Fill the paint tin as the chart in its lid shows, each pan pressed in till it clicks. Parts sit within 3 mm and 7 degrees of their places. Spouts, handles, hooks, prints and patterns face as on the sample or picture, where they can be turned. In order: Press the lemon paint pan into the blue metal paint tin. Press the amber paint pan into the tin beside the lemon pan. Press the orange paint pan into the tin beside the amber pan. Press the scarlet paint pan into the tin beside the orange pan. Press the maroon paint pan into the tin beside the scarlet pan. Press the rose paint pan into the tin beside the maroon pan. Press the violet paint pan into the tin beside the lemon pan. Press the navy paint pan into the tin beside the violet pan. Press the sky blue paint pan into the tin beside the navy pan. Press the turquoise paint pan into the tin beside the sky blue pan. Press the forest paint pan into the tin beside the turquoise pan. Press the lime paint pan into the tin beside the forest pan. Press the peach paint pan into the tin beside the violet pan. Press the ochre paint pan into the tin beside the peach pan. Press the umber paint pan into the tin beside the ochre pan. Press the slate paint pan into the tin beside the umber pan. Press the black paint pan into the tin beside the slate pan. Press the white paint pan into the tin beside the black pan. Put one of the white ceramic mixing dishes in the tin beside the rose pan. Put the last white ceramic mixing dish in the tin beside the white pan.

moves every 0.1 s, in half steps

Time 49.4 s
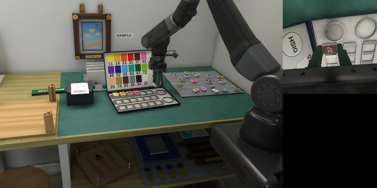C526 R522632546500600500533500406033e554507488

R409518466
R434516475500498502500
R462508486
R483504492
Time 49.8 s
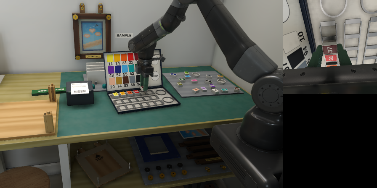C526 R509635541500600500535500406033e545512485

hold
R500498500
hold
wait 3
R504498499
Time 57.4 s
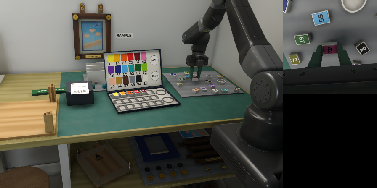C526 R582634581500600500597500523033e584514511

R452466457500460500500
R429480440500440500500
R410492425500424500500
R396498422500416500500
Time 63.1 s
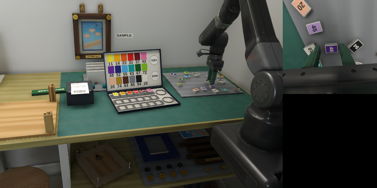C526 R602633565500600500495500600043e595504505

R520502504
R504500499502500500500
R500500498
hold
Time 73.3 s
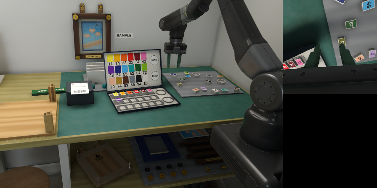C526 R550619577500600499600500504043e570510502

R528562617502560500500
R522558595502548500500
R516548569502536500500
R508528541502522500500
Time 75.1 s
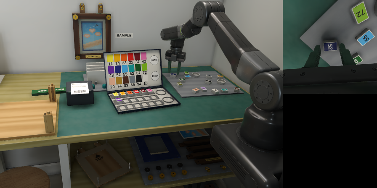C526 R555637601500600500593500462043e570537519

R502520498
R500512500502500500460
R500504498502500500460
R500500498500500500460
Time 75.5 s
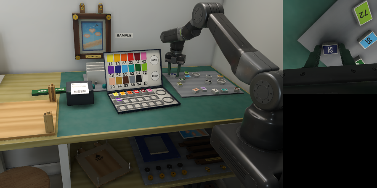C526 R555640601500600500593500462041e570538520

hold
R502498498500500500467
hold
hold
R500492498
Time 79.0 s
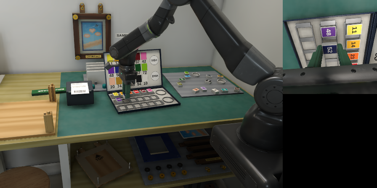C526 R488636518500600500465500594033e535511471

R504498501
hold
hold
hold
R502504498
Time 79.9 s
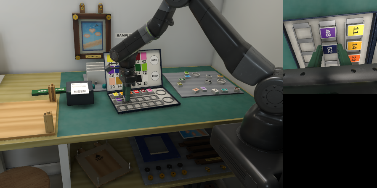C526 R489638518500600500465500594033e534513472

R502514498
R502516498
R502520500
R502528500
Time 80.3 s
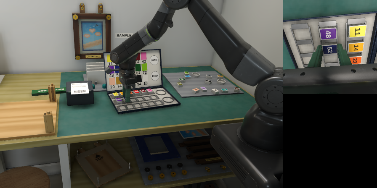C526 R489641518500600500465500594033e533515472

R502534500
R502536500
hold
hold
R502518500
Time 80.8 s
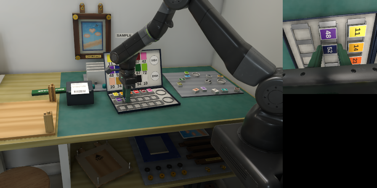C526 R489641518500600500465500594033e532515473

R502502500500500498510
R502500500
R502498500502500500500
hold
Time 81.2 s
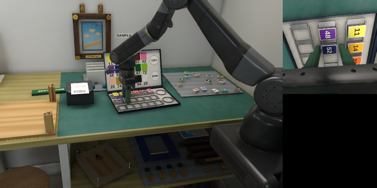C526 R489641518500600500465500594043e533515472

hold
R502492498
R504484499
R508468500500502500500
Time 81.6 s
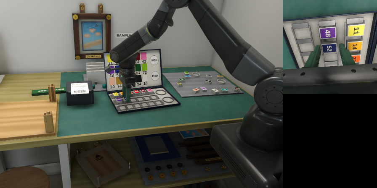C526 R489638518500600500465500594043e533513472

R516454503500504500500
R534454514500514500500
R556464524500524500500
R581478540500534500500
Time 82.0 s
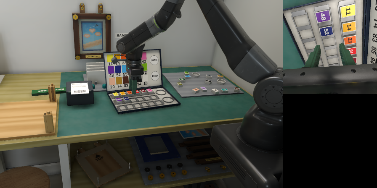C526 R496630522500600500475500597043e540507472

R601490553500542500500
R611498565500548500500
R611500571500552500500
R610498577500552500500
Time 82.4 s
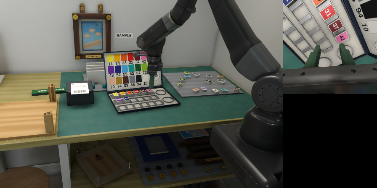C526 R522629538500600500516500599043e552503481

R607498581500550500500
R602498586500550500500
R599498589500552498500
R596498595502552498500
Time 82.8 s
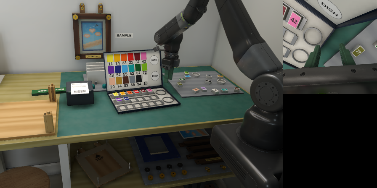C526 R544629557500600500553500585043e563505493

R594500596502550498500
R589502599500550500500
R585504600500550500500
R580508601500550500500
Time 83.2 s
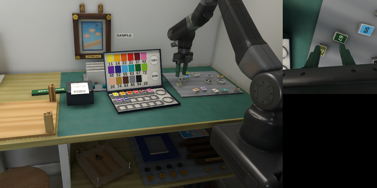C526 R563630580500600499581500559043e574513506

R573512596502546500500
R559512578502538498500
R541510558502528498500
R523506534502516500500
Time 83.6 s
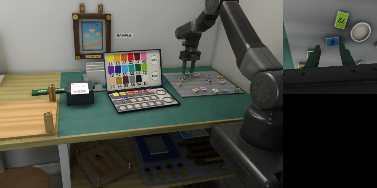C526 R575633596500600500593500536043e581524516

R511502515500508500500
hold
hold
hold
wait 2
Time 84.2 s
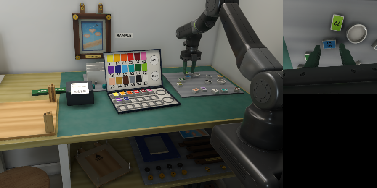C526 R576633597500600500594500533043e582526518

R498498498
hold
hold
hold
R501508496
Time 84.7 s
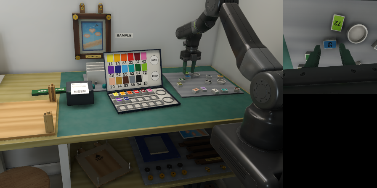C526 R576633597500600500594500534043e581526518

R501518496
R500524498
R500524500
R500520498
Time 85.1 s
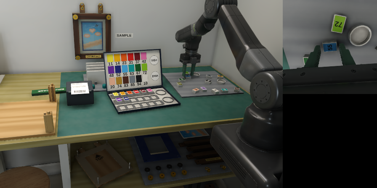C526 R576637597500600500594500534043e581529519

R500512498500500500460
R500504498502500500460
R500500498502500500460
hold
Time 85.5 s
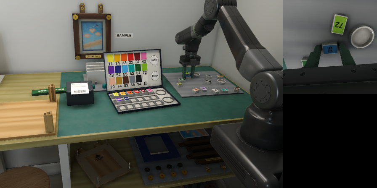C526 R576640596500600500594500534037e581529519

R500498500500500500463
hold
R500498498
R500492498
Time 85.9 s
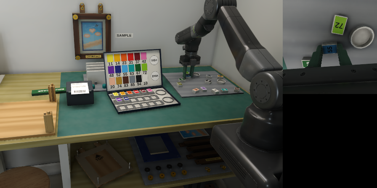C526 R575640597500600500594500534033e581529519

R500484498
R497470493
R493458486500504500500
R484456470500514500500
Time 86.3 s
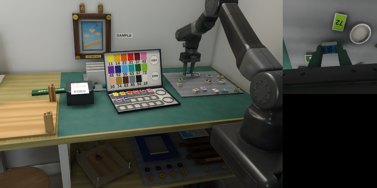C526 R575634595500600500595500532033e581525517

R472466451498524500500
R454480429498534500500
R439492411500542500500
R431496401500546500500
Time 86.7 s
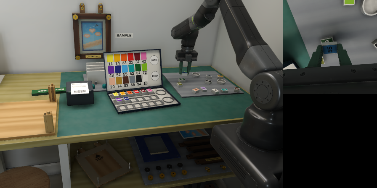C526 R567630584500600500599500512033e576514508

R428498398500550500500
R424498399500552500500
R421498403500550502500
R418500406500550502500
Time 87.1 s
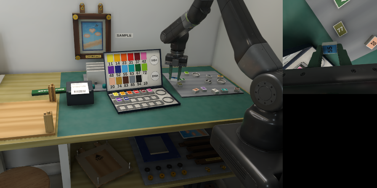C526 R548629559500600501596500470033e567505496

R415500410498550500500
R412498413498552500500
R408498417500552502500
R404504422500550502500
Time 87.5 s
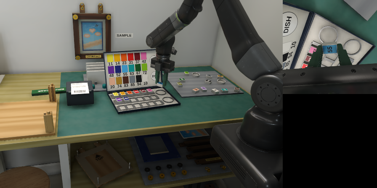C526 R528629540500600500577500436033e556502484

R401508427500550502500
R402514434500550500500
R406518441500546500500
R421518456500538502500
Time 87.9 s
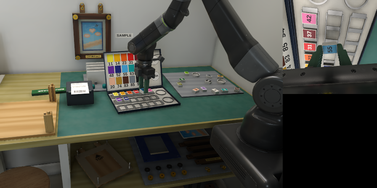C526 R506633526501600500549500413033e544505476

R441516469500528502500
R465510482500516502500
R485504493500508502500
R497498497
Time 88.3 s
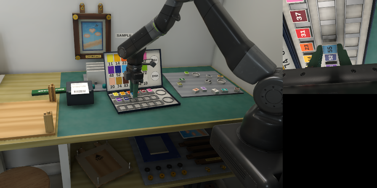C526 R497636521500600500536500407033e539509473

hold
R502498498
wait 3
R504498499
hold
R504498501
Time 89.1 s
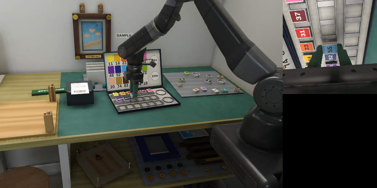C526 R497636521500600500535500407033e539509473

hold
hold
hold
R500502498
R500508498500502500500
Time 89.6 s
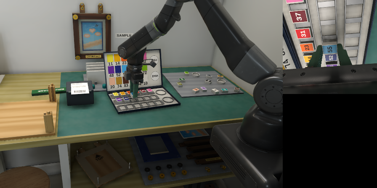C526 R497636521500600500535500407033e539509474

R500512498
R500514498
R502514498
R502514498
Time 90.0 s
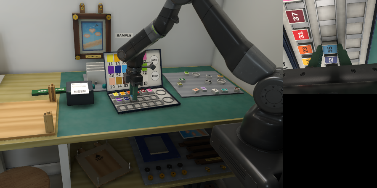C526 R497639521500600500535500406033e537511474

R502516498
R502520498
R502526498
R502534498
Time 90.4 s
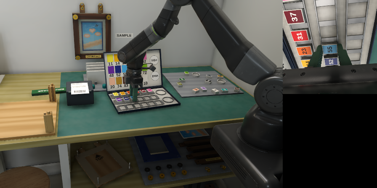C526 R497641521500600500535500406033e536512475

R502534498500500500500
hold
hold
R502516498
R502502498500500500510
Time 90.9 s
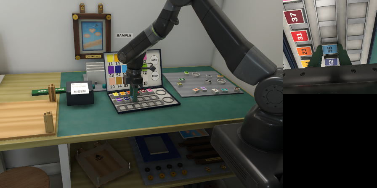C526 R497641521500600500535500406033e536512475

R502498498
hold
hold
hold
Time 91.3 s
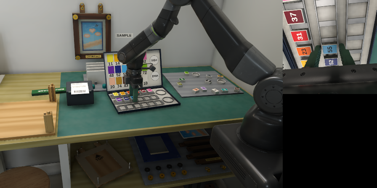C526 R497641521500600500535500406043e536512475

hold
R502496498
R502492498
R502484498
R506468499
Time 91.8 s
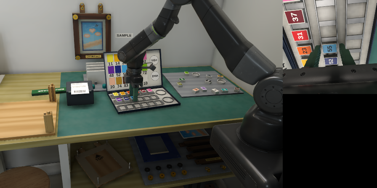C526 R497639521500600500535500406043e537511474

R514454503500496500500
R533454507500488500500
R556464514500482500500
R583478522500474500500
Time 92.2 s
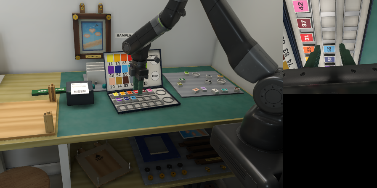C526 R504630523500600500542500409043e544504473

R604490529500466500500
R618498532500462500500
R622500531500460500500
R622498531500460498500
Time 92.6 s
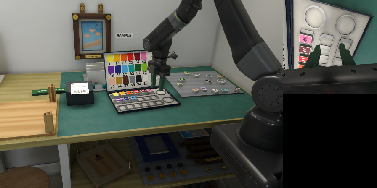C526 R525629529500600500563500422043e556498479

R622498533500460498500
R624500533500458500500
R624498533500458500500
R622498533500460498500
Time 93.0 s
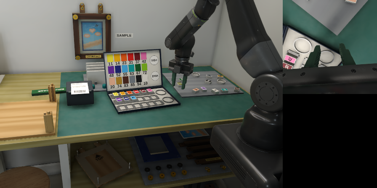C526 R556629537499600500586500449043e570495485

R622498533500460498500
R622498533500458500500
R622500533500458500500
R622502533502460498500
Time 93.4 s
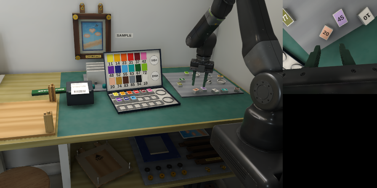C526 R582629545499600499597501477043e585495492

R622504533502460498500
R618508532500460498500
R611512528500462498500
R589512523500470498500
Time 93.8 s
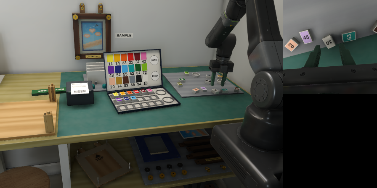C526 R608631552499600500600501507043e599497499

R566510516500478498500
R537508510500486498500
R518502504
R504500499500498500500
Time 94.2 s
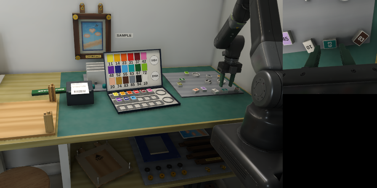C526 R618633555500600500598500518043e604500502

hold
hold
hold
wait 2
R497498497
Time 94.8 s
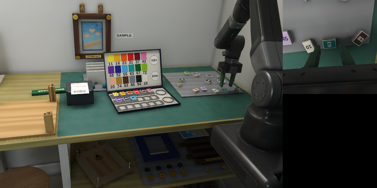C526 R618633555500600500598500519043e605500502

hold
hold
hold
R500508500
R500516500
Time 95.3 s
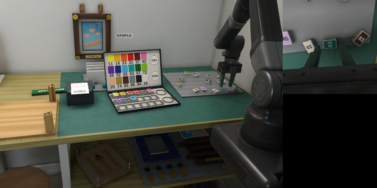C526 R618634555500600500598500519043e604500502

R498524500
R498524500
R500520498
R500512498500500500460
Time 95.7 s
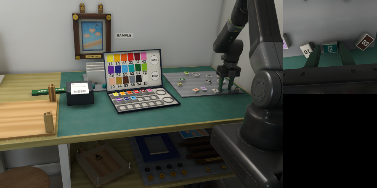C526 R618639555500600500598500519043e604503505

R500504498502500500460
R498500500502500500460
R498498498500500500460
hold
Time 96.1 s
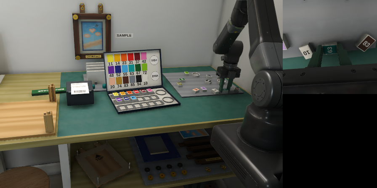C526 R618640555500600500598500519033e604504506

hold
hold
R500494498
R500486498
R495470497500502500500
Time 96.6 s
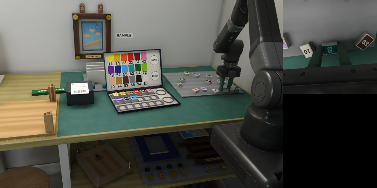C526 R618639555500600500598500519033e604503505

R487458495500504500500
R466458488500512500500
R442464483500520500500
R413478475500530500500
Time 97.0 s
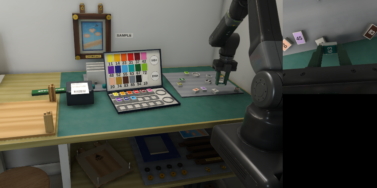C526 R611630553500600500600500510033e600497498

R392492468500538500500
R381498466500542500500
R375500465500546500500
R373500462500546502500
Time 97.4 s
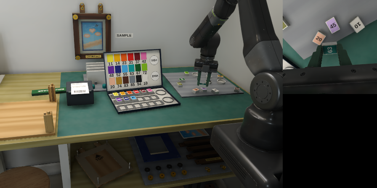C526 R581630545501600500596499474033e585495493

R373498464500546502500
R375498465500546502500
R375500465500546502500
R375500465500546502500
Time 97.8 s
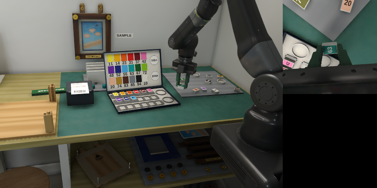C526 R553629537500600500582500442033e570495486

R375500465500546500500
R375502465500546500500
R375508465502546502500
R381514466502544502500
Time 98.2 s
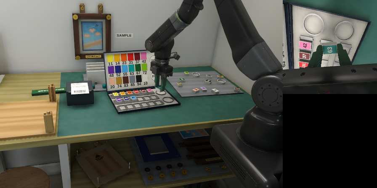C526 R525631530501600500557500418033e555499480

R388518468500540502500
R407518474500534502500
R432516481500526502500
R461510490500516502500
